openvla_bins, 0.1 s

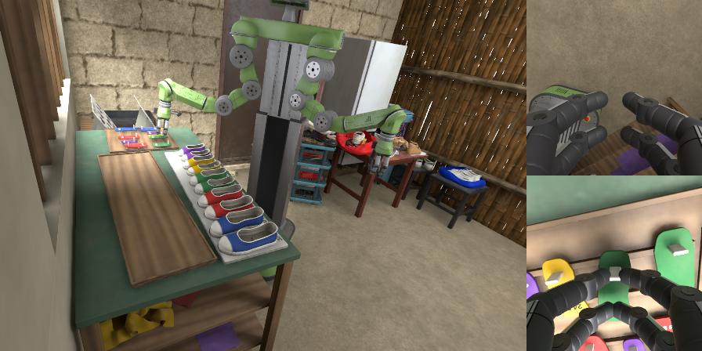R -568 -239 1607, -27 88 39, 33 47 -82, 6, tips 19 -10 146, 18 12 146, -18 4 146, -18 -6 146. L 504 -21 1297, -13 89 44, -10 43 -90, 12, tips 18 15 147, 18 -14 147, -18 -14 147, -18 14 147. Base. Camera 1420, 13 -89 -44

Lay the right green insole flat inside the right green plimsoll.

130 114 121 128 128 128 0 128 128 128 128 128 128 128 128 128 128 128 128 128 128 128 128 128 128 26 128 128 128 128 128 128 128 128 128 128 128 128 128 128 128
